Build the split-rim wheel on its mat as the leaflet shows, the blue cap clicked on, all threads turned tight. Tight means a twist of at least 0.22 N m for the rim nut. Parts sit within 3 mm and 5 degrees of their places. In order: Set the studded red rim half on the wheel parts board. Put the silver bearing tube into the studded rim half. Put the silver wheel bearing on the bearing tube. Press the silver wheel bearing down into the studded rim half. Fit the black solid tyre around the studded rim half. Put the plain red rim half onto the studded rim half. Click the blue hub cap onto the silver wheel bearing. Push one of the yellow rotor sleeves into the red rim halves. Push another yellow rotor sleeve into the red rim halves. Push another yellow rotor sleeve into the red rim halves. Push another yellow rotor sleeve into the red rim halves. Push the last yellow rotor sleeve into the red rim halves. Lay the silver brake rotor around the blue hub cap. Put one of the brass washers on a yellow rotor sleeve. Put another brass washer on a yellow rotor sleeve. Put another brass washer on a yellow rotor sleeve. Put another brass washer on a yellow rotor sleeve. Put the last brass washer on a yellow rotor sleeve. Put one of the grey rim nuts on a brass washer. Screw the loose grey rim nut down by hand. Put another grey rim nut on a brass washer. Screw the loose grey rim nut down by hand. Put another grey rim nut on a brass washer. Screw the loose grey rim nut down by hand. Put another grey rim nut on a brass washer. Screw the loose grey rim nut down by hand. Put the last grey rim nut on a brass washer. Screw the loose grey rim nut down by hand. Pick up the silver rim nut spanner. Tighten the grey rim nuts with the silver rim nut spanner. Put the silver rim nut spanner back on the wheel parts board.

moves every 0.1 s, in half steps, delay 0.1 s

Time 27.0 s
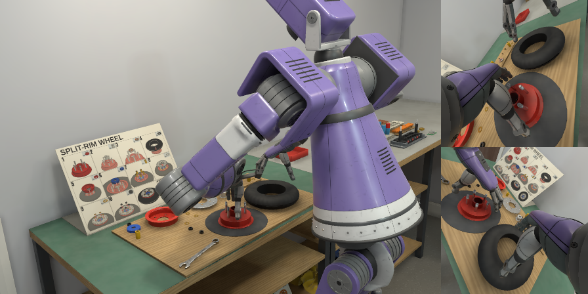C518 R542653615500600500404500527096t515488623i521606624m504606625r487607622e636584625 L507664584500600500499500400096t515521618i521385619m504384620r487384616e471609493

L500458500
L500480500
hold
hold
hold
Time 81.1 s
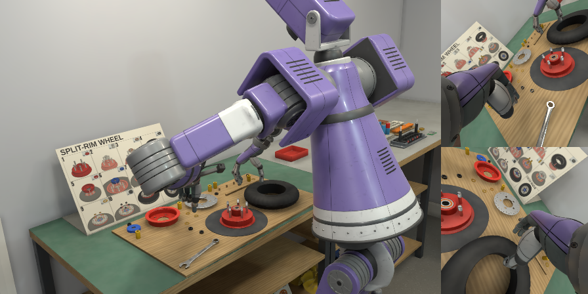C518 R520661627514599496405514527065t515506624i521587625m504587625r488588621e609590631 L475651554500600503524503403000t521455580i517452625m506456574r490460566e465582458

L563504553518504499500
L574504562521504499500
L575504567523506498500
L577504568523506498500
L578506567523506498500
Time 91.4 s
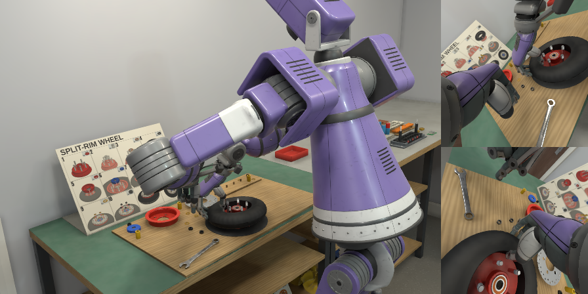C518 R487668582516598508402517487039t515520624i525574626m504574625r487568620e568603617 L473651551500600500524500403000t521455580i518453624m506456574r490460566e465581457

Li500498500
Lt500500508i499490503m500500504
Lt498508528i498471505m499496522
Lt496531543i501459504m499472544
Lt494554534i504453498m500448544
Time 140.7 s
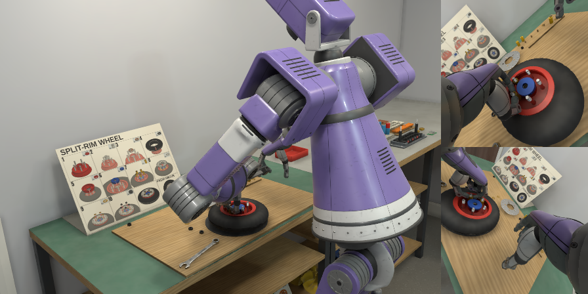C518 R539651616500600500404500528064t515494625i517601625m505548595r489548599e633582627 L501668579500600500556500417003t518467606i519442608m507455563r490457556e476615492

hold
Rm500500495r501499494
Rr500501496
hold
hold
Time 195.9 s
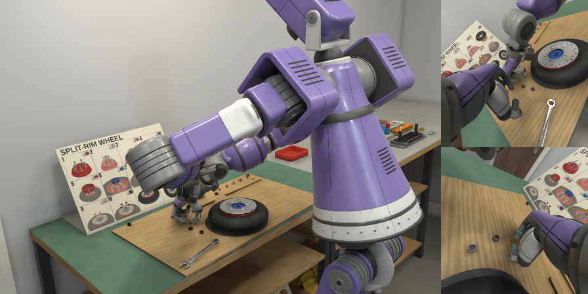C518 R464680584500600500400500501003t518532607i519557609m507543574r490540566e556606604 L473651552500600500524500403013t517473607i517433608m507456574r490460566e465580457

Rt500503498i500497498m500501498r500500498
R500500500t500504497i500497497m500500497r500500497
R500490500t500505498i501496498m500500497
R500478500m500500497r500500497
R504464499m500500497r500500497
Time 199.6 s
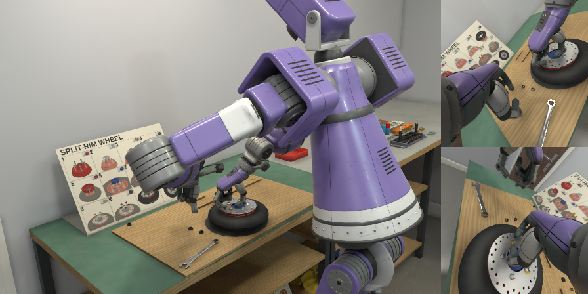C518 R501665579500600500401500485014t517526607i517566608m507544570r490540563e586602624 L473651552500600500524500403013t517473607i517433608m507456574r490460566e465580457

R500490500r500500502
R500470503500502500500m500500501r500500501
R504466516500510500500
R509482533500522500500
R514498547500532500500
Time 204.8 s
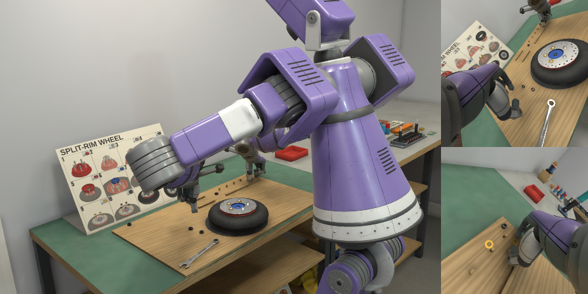C518 R526680674499600500551500586011t517528607i517565608m507544574r490540566e577607617 L473651552500600500524500403013t517473607i517433608m507456574r490460566e465580457

Ri500495500
Rt500502500i500495500
Ri500495500
Rt500502500i500495500
Rt500503500i501495500
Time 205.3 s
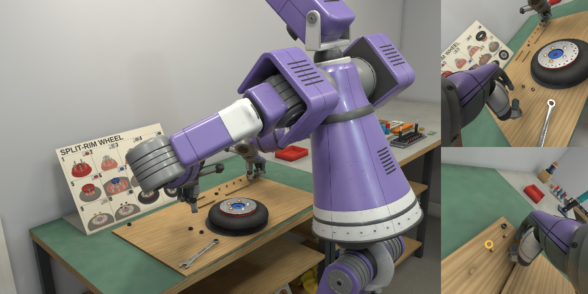C518 R527680674500600500551500586003t517533607i518558608m507544574r490540566e577607617 L473651552500600500524500403013t517473607i517433608m507456574r490460566e465580457

Rt500501499i500498499
Rt501503497i501497497m500500497r500500498
R500500500r500500497
R500490500t501505498i501495498m500500497
R500476497t500504498m500500497r500500497
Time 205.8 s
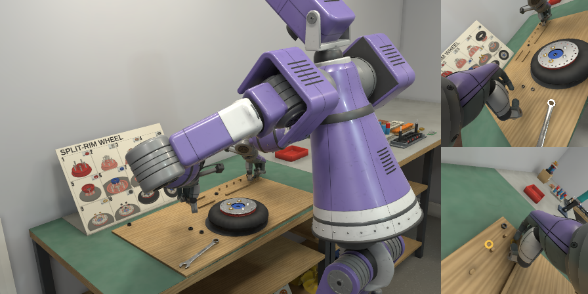C518 R526680674500600500551500586003t518533607i519558608m507544571r490540563e577607618 L473651552500600500524500403013t517473607i517433608m507456574r490460566e465580457

R496468484500494500500m500500497r500500497e525492515
R494466467500486500500m500500497
R491472443500474500500m500500497r500500497
R489482423499466499500
R488488416499462499500m500501498r500501498
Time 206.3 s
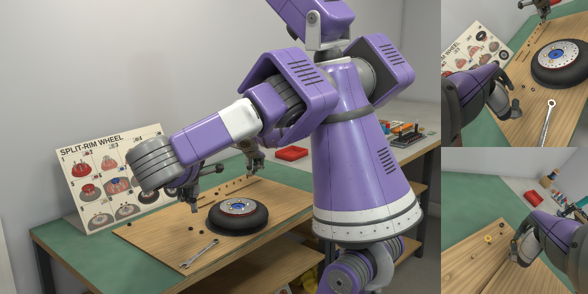C518 R525672665499600500539500592003t518533607i518558609m507544567r490540559e588607620 L473651552500600500524500403013t517473607i517433608m507456574r490460566e465580457

R485486413500462500500
R485486413500462500500e532502503
R486486415499462499500i501494497m500500499r500501499
R486486415499462499500
R485488413497460500500
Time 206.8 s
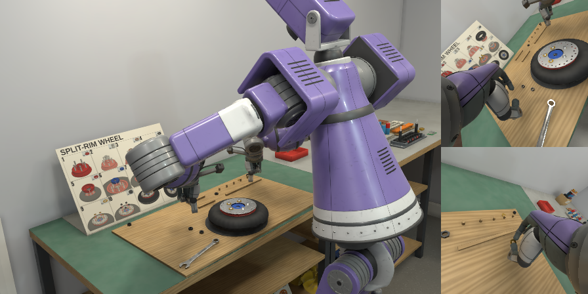C518 R521668642500600501505499600003t518533607i518558609m507545565r490542557e596609620 L473651552500600500524500403013t517473607i517433608m507456574r490460566e465580457

R485488413499460501500
R486486415500462500500
R485486413499462499500e499500499
R485486413499462499500e494500500
R485486413499462501500e493502498
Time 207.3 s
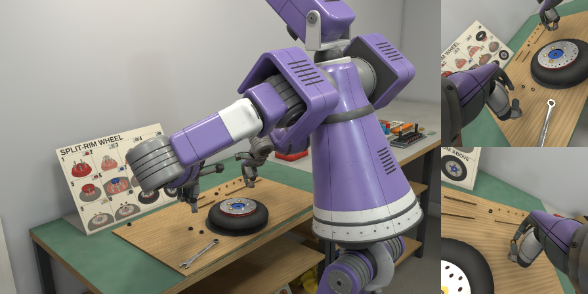C518 R518665618500600500469500595003t518533607i518558609m507545564r490542557e597610619 L473651552500600500524500403013t517473607i517433608m507456574r490460566e465580457

R486486415499462501500
R485484413500460500500
R485486413499462499500
R486486415499462499500
R486486415500462500500e472502493
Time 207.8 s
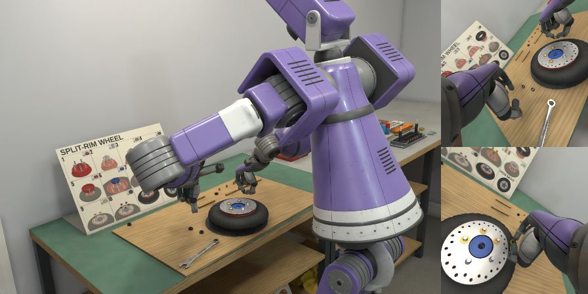C518 R514661595500600500438500579003t518533607i518558609m507545564r490542557e592612617 L473651552500600500524500403013t517473607i517433608m507456574r490460566e465580457

R486488420500464500500
R489494432499468501500
R493512454497480500500
R497526479499490499500
R499520493
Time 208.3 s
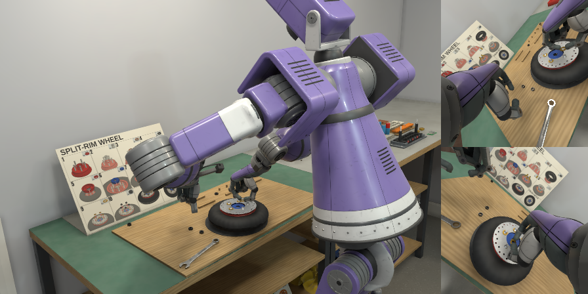C518 R511661578500600500420500560003t518533607i518558609m507545564r490542557e588613615 L473651552500600500524500403013t517473607i517433608m507456574r490460566e465580457

hold
hold
hold
R500506503
R500512503t499504498i501494496
R501516501
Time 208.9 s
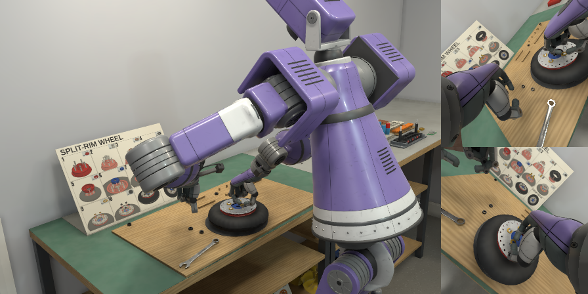C518 R511663578500600500419500559003t518533607i518558609m507545564r490542557e588614614 L473651552500600500524500403013t517473607i517433608m507456574r490460566e465580457

R500514500
hold
hold
hold
Rt500502499i501497499
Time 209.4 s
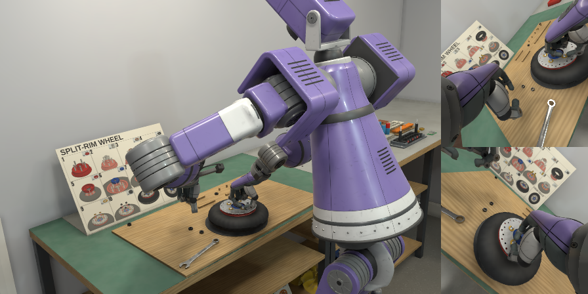C518 R511665578501600500419501559003t517533607i518557608m507545564r490542557e589615614 L473651552500600500524500403013t517473607i517433608m507456574r490460566e465580457

Rt500500499i500500501
Rt500499500i500501500
Rt500498500i499502500
Rt500497500i499503499
Rt500493500i499509500m500499504r500499504
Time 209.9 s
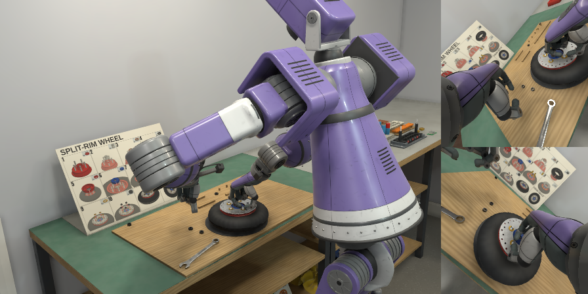C518 R511665578500600500419500559005t517531607i518559608m507545564r490542557e589615614 L473651552500600500524500403013t517473607i517433608m507456574r490460566e465580457

Rt500496500m500499507r500499505
Ri499506500m500499507r500499506
Rt500500499m499500505r500499505
Rm499500503
R500490503r500500502
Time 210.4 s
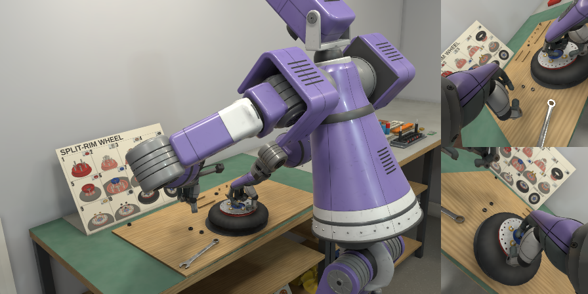C518 R511665578500600500419500559014t517526607i517567608m506543572r490540564e589615614 L473651552500600500524500403013t517473607i517433608m507456574r490460566e465580457

R501472507r500500501
R502470528500496500500m500500501e507476526
R500486562500492500500e527462541
R499504591500490500500e544456544
R500512606499488501500e552452542
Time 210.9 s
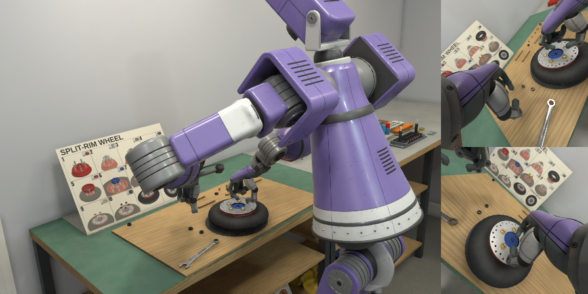C518 R511661587500600500417500556014t517526606i517568608m506543574r490540566e593608621 L473651551500600500524500403013t517473607i517433608m507456574r490460566e465580457

R500516609499486501500e550454536
R501518610500486500500e541458530
R500518612500488500500e533460524
R501516608500488500500e523464519
R500516609501488501500e513466518
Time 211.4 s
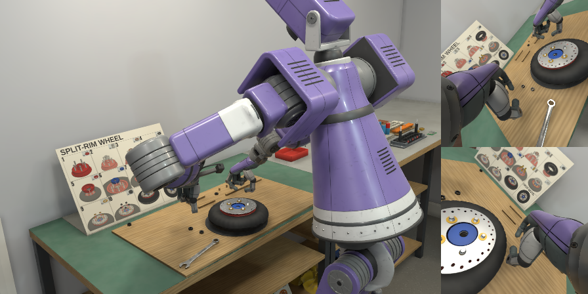C518 R511665616500600500411501545014t517526606i517568608m506543574r490540566e603596629 L473651552500600500524500403013t517473607i517433608m507456574r490460566e465580457

R501520608500486500500
R500518606500486500500
R500518609500486500500
R500518603499488501500
R501516605500488500500
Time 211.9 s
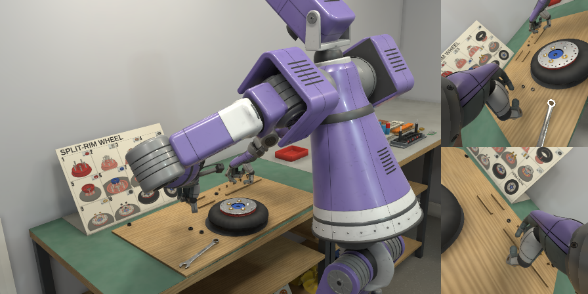C518 R511670645501600500406501534014t517526606i517568608m506543574r490540566e600589632 L473651552500600500524500403013t517473607i517433608m507456574r490460566e465580457

R502514602501488501500
R498512598501488501500
R499514591501490501500
R500512565500492500500
R503510541500494500500
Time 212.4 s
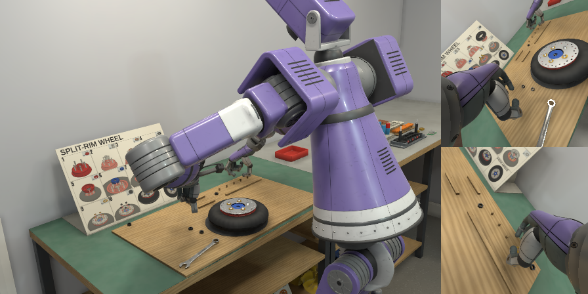C518 R511674670500600499403500525014t517526606i517568608m506543574r490540566e589592630 L473651552500600500524500403013t517473607i517433608m507456574r490460566e465580457

R502504520
hold
R500500500
hold
R500504500
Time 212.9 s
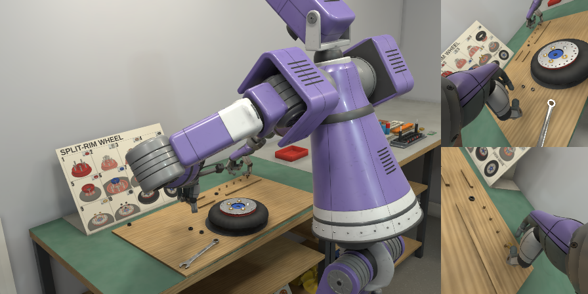C518 R511675674500600500403500523014t517526606i517568608m506543574r490540566e586593629 L473651552500600500524500403013t517473607i517433608m507456574r490460566e465580457

R500516500
R500526500
R500526500
R500518500
R500510500
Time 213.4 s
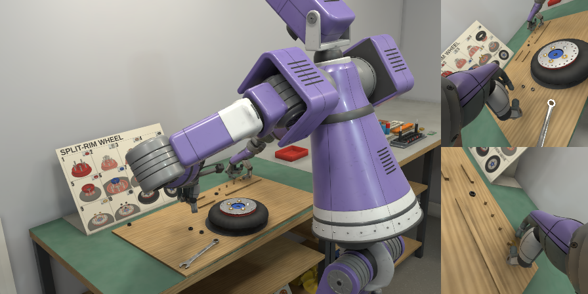C518 R511680674500600499403500523014t517526606i517568608m506543574r490540566e582597626 L473651552500600500524500403013t517473607i517433608m507456574r490460566e465580457

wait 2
Rt500501500i500498500
Rt500505500i501495500
hold
Ri501495500
Rt500502500i500495500
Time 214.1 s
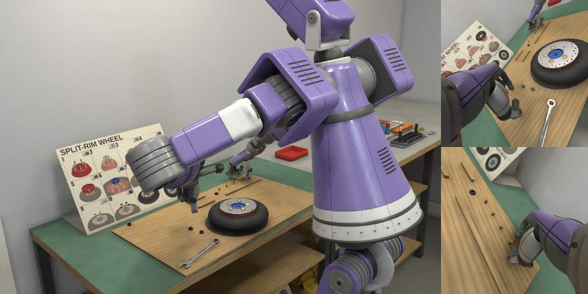C518 R511680674500600500403500523007t517530606i518563608m506543574r490540566e582597626 L473651552500600500524500403013t517473607i517433608m507456574r490460566e465580457

Ri500495500
Rt500502500i500495500
Rt500503500i501495500
Rt500504500i501495500
Rt500501499i500499499
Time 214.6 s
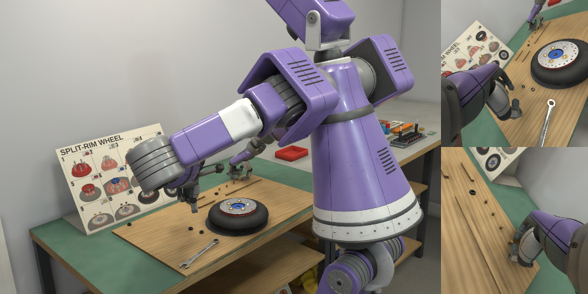C518 R511680674500600500403500523003t517533607i519558608m506543574r490540566e582597626 L473651552500600500524500403013t517473607i517433608m507456574r490460566e465580457

Rt501503497i501497497m500500498r500500498
Rm500500497r500500497
Rt501504498i501495498
R500492500m500500497r500500497
R500480500m500500497r500500497
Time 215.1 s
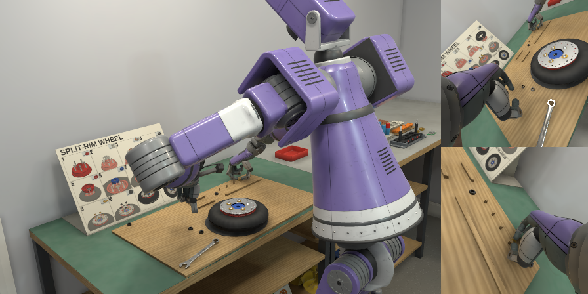C518 R511680674500600500403500523002t518533606i519558608m506543571r490540563e582597626 L473651552500600500524500403013t517473607i517433608m507456574r490460566e465580457

R500470497m500500497
R502466493m500500497r500500497
R500468470500498500500
R501472442500494500500m500500497r500501498e549456526
R503478415500494500500e550452525
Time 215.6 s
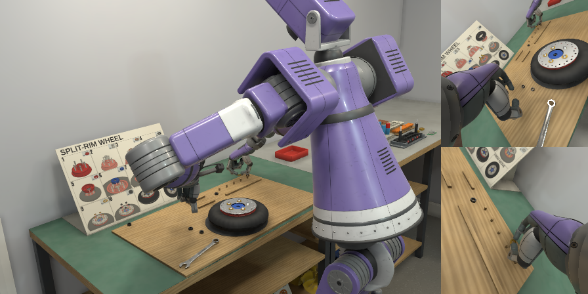C518 R511673670500600500402500522002t518533606i519558609m506543567r490540559e592589632 L473651552500600500524500403013t517473607i517433608m507456574r490460566e465580457

R506480397499494499500
R504482390497492500500t500503498m500501499r500501499
R504482390499492501500
R504482390499492501500
R504482390499492499500
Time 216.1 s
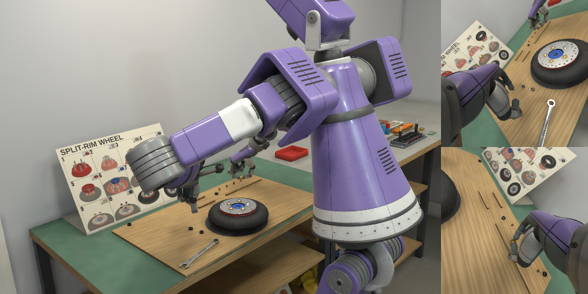C518 R513667643500600501401500515003t518533606i519558609m506544564r490542557e603583634 L473651552500600500524500403013t517473607i517433608m507456574r490460566e465580457

R504482390499492499500
R503482394500494500500
R503482394500494500500
R504482393499492501500
R503482391497492500500
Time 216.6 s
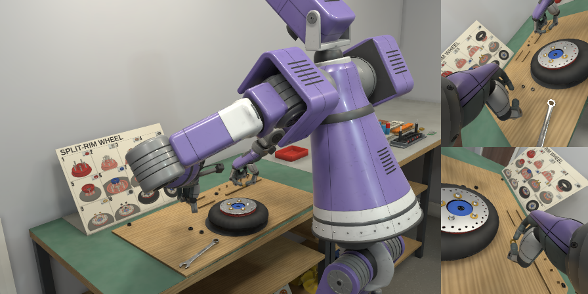C518 R514662614500600501400500509003t518533606i519558609m506544564r490542557e606589632 L473651552500600500524500403013t517473607i517433608m507456574r490460566e465580457

R504484393499492499500e479522492
R504488401500492500500e475522491
R503492412500494500500
R502506441499496499500
R501522469
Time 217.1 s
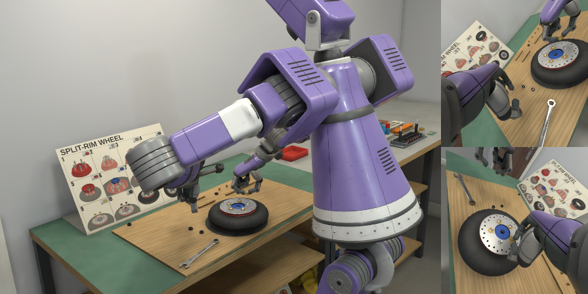C518 R515659588500600500400500502003t518533606i519558609m506544564r490542557e600595629 L473651552500600500524500403013t517473607i517433608m507456574r490460566e465580457

R500522492500498500500
hold
hold
hold
R498504504
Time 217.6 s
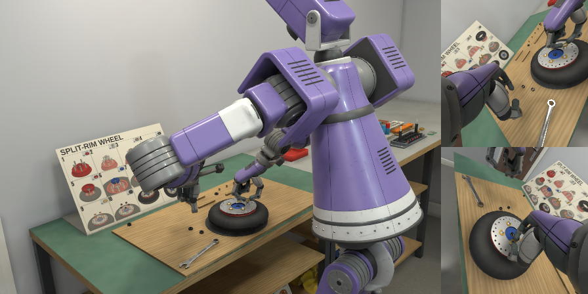C518 R515662586500600500400500501003t518533606i519558609m506544564r490542557e600597628 L473651552500600500524500403013t517473607i517433608m507456574r490460566e465580457

R500508506
R500510503
R500510500
R500510500
R500508500
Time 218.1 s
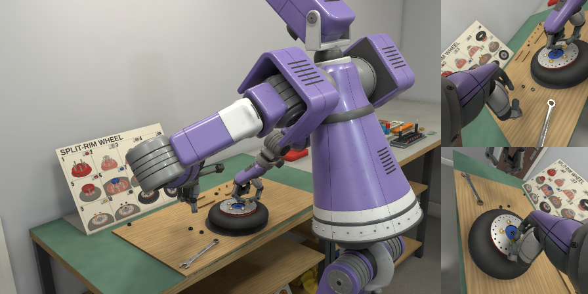C518 R515665587500600500400500501003t518533606i519558609m506544564r490542557e600598628 L473651552500600500524500403013t517473607i517433608m507456574r490460566e465580457

R500506500
R500502500
hold
hold
Rt500501499i500497498 L502502509500498500500t501499500i500501500
Rt499500500i500499500 L505510520500496500500
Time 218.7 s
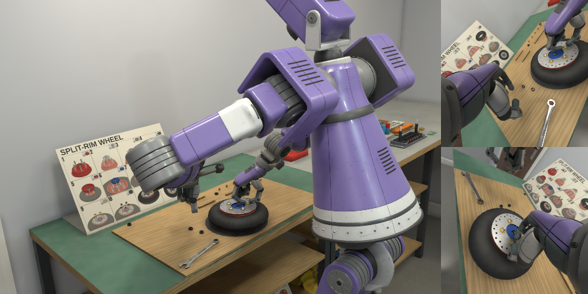C518 R515665587500600500400500501003t518533606i519558609m506544564r490542557e600598628 L473651552500600500525500403013t517473607i517433608m507456574r490460566e465581458

Rt500499500i500501500 L508542536500494500500t500499500
R499496501t500498500i500502500 L512572546500490500500
R503480503500502500500t500497500i500503500 L514590550500488500500
R509462510t500494501i499508499m500499504r500499504 L514586547500490500500
R528460534500508500500t500496500m500500506r500499505 L511568536500492500500
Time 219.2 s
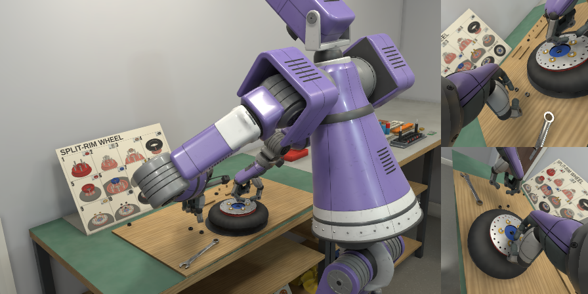C518 R516661588500600500400500502008t518530607i518562608m506544565r490542558e602596629 L475668563500600500533500405012t517472607i518434608m507456574r490460566e466597470

R550466560500516500500m500500506r500498506e564456517 L507548526501494501500e511534533
R565472576500520500500i499501500m500500506r500499505 L502522514
R569476581500522500500 L503508506
R569476581500522500500r500500502 L500500500500500500500
R564480572499518499500m500500501
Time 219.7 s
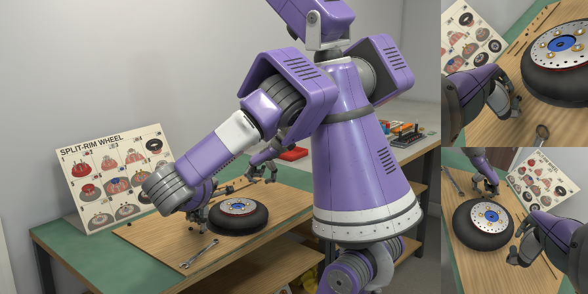C518 R532654607500600500402500520012t518527606i517566608m506543573r490540565e623584630 L477675567500600500535500406012t517472607i518434608m507456574r490460566e468601475

R549484559500514500500
R534488542500510500500 L500500500
R518494519
R505498509501502499500
hold
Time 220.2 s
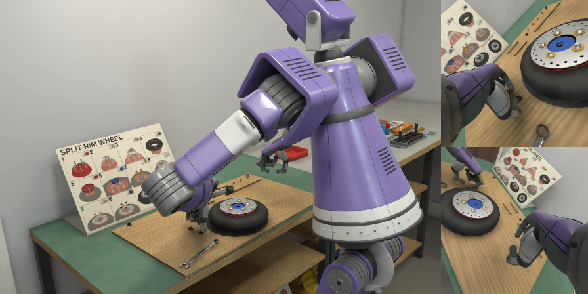C518 R540651616500600500404500527012t518527606i517566608m506543574r490540566e632578629 L477675567500600500535500406012t517472607i518434608m507456574r490460566e468601475

hold
L500506500500496500500
L500512500500492500500
L500516500500492500500
L500518500500494500500
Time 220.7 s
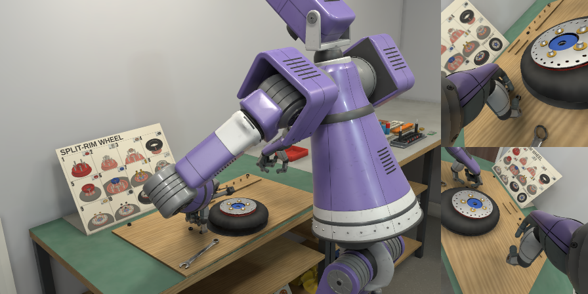C518 R539651616500600500404500527012t518527606i517566608m506543574r490540566e632578629 L477677567500600500539500408012t517472607i518434608m507456574r490460566e469603475

L500520500
L501518499
hold
L500504500
hold
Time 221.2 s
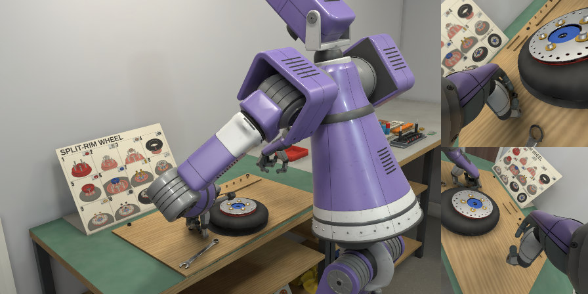C518 R539651616500600500404500527012t518527606i517566608m506543574r490540566e632578629 L477680567500600500540500408012t517472607i518434608m507456574r490460566e470605475

hold
Lt500498500i500503500
Lt500496500i500505500
hold
Lt500496499i500505500
Li500505500
Lt500498500
